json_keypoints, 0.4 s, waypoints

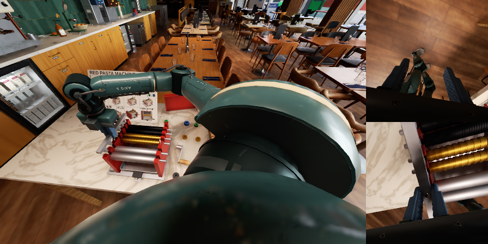R 484 -149 185, 3 0 -100, -88 -48 -3, 15. L 261 422 261, 0 -1 -100, 82 -58 0, 61. Base. Head -55 46. Camera 75 -66 569, 40 -57 -72, -82 -57 0
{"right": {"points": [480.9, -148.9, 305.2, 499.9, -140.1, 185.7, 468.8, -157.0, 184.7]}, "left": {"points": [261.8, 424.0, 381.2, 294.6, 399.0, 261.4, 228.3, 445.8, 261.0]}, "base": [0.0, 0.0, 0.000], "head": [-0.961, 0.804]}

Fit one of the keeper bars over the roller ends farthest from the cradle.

{"right": {"points": [479.2, -149.0, 300.2, 490.7, -144.4, 180.4, 473.2, -153.9, 180.0]}, "left": {"points": [262.0, 423.7, 381.3, 294.7, 398.8, 261.5, 228.4, 445.5, 261.1]}, "base": [0.0, 0.1, 0.000], "head": [-0.959, 0.804]}
